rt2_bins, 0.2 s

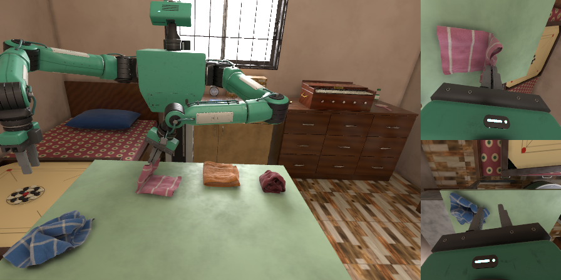R 677 -340 956, 1 0 -100, -98 -18 -1, 34. L 498 -27 889, -5 -44 -90, -14 -89 44, 3. Base. Camera 1265 176 1320, -92 2 -40, 0 100 4

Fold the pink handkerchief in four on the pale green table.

0 128 128 128 128 128 128 176 132 144 121 118 129 130 242 128 128 128
